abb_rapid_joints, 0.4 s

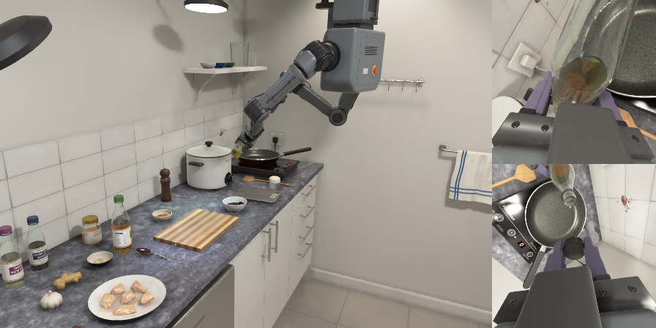R joints 15 -2 -24 116 -33 -103 -40, 502 -48 406, 52 2 -85, 85 10 52, 32. L joints 38 33 -79 82 7 -24 17, 600 81 200, 75 -38 -54, -66 -49 -57, 60. Torso joints 772. Base. Camera -827 1715 708, 62 -73 -28, -76 -65 1
T_ROB_R: MoveAbsJ [15.4,-1.9,-24.4,115.7,-33.2,-103.4,-40.1], vmax, fine, tool0;
T_ROB_R: g_MoveTo 31.5;
T_ROB_L: MoveAbsJ [37.8,33.1,-79.4,82.0,6.9,-24.4,16.6], vmax, fine, tool0;
T_ROB_L: g_MoveTo 60.2;
Set_torso [771.6];
Set_base [0.0,0.0,0.0];

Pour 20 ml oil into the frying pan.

T_ROB_R: MoveAbsJ [15.5,-1.9,-24.5,115.7,-33.2,-103.4,-40.0], vmax, fine, tool0;
T_ROB_R: g_MoveTo 0.0;
T_ROB_L: MoveAbsJ [26.8,45.4,-78.1,95.2,18.2,-22.4,24.4], vmax, fine, tool0;
T_ROB_L: g_MoveTo 50.4;
Set_base [0.0,0.1,0.0];
